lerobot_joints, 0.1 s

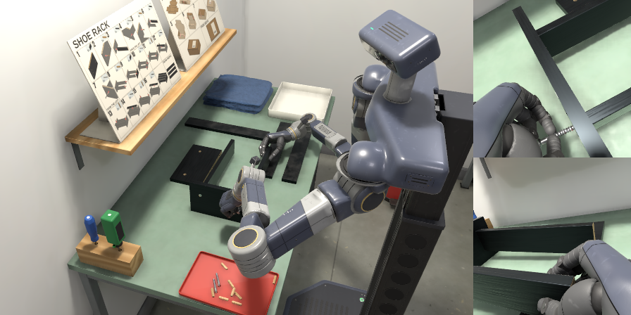R joints 86 14 -43 76 82 -88 -34, 422 -296 59, 11 83 -54, 98 1 22, 9, tips 16 34 124, 22 60 125, 5 57 125, -12 54 121, -27 56 108. L joints 40 73 -105 106 51 -62 79, 428 56 83, -27 -24 -93, -96 5 26, 0, tips 18 -37 107, 19 -52 108, 7 -45 63, -10 -43 56, -22 -42 51. Torso joints 608. Base. Camera 138 1001 1093, 24 -75 -62, -95 -31 0
{"right_j1.pos": 85.8, "right_j2.pos": 14.3, "right_j3.pos": -43.3, "right_j4.pos": 76.0, "right_j5.pos": 82.3, "right_j6.pos": -87.6, "right_j7.pos": -34.4, "right_grip.pos": 9, "right_thumb_x.pos": 16.0, "right_thumb_y.pos": 34.4, "right_thumb_z.pos": 123.9, "right_index_x.pos": 21.5, "right_index_y.pos": 59.7, "right_index_z.pos": 125.5, "right_middle_x.pos": 5.0, "right_middle_y.pos": 57.3, "right_middle_z.pos": 125.0, "right_ring_x.pos": -11.8, "right_ring_y.pos": 54.4, "right_ring_z.pos": 121.3, "right_little_x.pos": -26.6, "right_little_y.pos": 55.6, "right_little_z.pos": 108.0, "left_j1.pos": 40.3, "left_j2.pos": 72.6, "left_j3.pos": -105.2, "left_j4.pos": 106.1, "left_j5.pos": 51.1, "left_j6.pos": -62.1, "left_j7.pos": 79.2, "left_grip.pos": 0, "left_thumb_x.pos": 18.4, "left_thumb_y.pos": -36.9, "left_thumb_z.pos": 106.6, "left_index_x.pos": 19.0, "left_index_y.pos": -52.4, "left_index_z.pos": 107.6, "left_middle_x.pos": 6.6, "left_middle_y.pos": -44.7, "left_middle_z.pos": 62.9, "left_ring_x.pos": -9.9, "left_ring_y.pos": -43.2, "left_ring_z.pos": 56.2, "left_little_x.pos": -21.6, "left_little_y.pos": -41.8, "left_little_z.pos": 51.2, "t1.pos": 607.7, "forward.pos": 0.0, "left.pos": 0.0, "turn_left.pos": 0.0}

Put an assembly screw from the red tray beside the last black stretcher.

{"right_j1.pos": 85.3, "right_j2.pos": 14.5, "right_j3.pos": -43.3, "right_j4.pos": 74.6, "right_j5.pos": 82.0, "right_j6.pos": -86.8, "right_j7.pos": -35.6, "right_grip.pos": 0, "right_thumb_x.pos": 15.3, "right_thumb_y.pos": 80.6, "right_thumb_z.pos": 95.8, "right_index_x.pos": 19.0, "right_index_y.pos": 28.8, "right_index_z.pos": 108.6, "right_middle_x.pos": 5.2, "right_middle_y.pos": 42.4, "right_middle_z.pos": 117.2, "right_ring_x.pos": -10.8, "right_ring_y.pos": 44.4, "right_ring_z.pos": 116.4, "right_little_x.pos": -26.6, "right_little_y.pos": 55.6, "right_little_z.pos": 108.0, "left_j1.pos": 40.0, "left_j2.pos": 72.6, "left_j3.pos": -105.1, "left_j4.pos": 105.8, "left_j5.pos": 51.3, "left_j6.pos": -62.1, "left_j7.pos": 79.1, "left_grip.pos": 1, "left_thumb_x.pos": 21.7, "left_thumb_y.pos": -47.3, "left_thumb_z.pos": 101.5, "left_index_x.pos": 21.5, "left_index_y.pos": -42.4, "left_index_z.pos": 100.5, "left_middle_x.pos": 6.6, "left_middle_y.pos": -44.7, "left_middle_z.pos": 63.2, "left_ring_x.pos": -10.1, "left_ring_y.pos": -42.6, "left_ring_z.pos": 55.9, "left_little_x.pos": -21.9, "left_little_y.pos": -41.7, "left_little_z.pos": 51.6, "t1.pos": 607.2, "forward.pos": 0.1, "left.pos": 0.0, "turn_left.pos": 0.0}
